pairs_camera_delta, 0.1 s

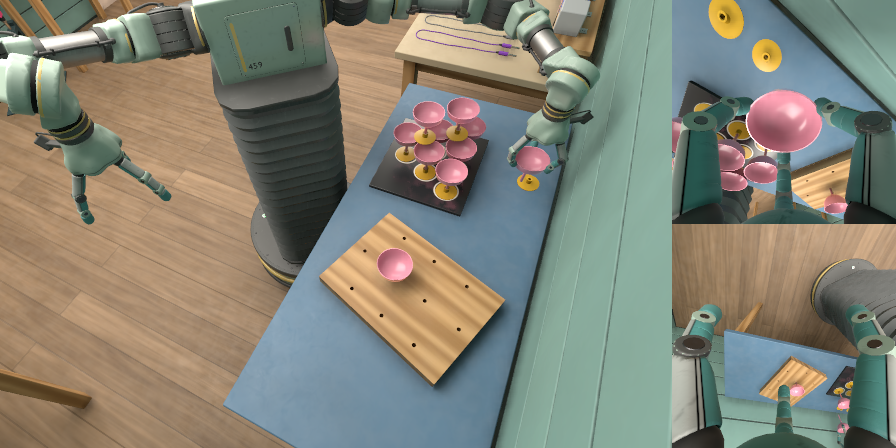R -402 -66 750, 8 54 84, 66 -66 36, 142, tips 0 -82 147, 71 41 147, -71 41 147. L 500 -166 1000, 8 53 84, 64 62 -45, 75, tips 0 45 146, 40 -23 147, -40 -23 146. Base. Camera 952, -8 -54 -84

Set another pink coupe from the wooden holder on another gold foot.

R: position x=+0 y=+0 z=+0 | L: position x=+45 y=-35 z=+17 rotation rx=-0.6 ry=-4.3 rz=-6.7 grip=-15 thumb thumb_x=+0 thumb_y=-13 thumb_z=-2 index index_x=-17 index_y=+10 index_z=-4 middle middle_x=+17 middle_y=+10 middle_z=-4 | base forward=+0 left=+0 turn_left=+0.0
